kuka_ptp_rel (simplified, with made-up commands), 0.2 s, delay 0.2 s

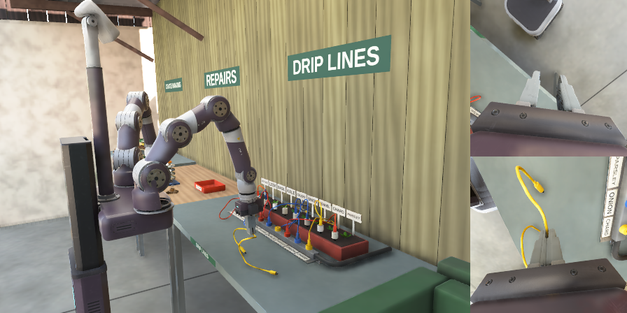R joints 0 34 17 111 -3 14 95, 426 -191 126, 6 -1 -100, 100 -4 6, 4. L joints 59 18 28 106 0 40 -29, 217 447 188, -11 -18 -98, -50 86 -10, 32. Torso joints 789. Base. Camera -214 -1299 636, 46 87 -17, 88 -47 -4

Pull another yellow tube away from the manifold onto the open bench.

R: PTP_REL {A1 -3.12, A2 4.44, A3 0.73, A4 -3.46, A5 0.13, A6 -0.64, A7 3.00}
R: GRIP(0.1)
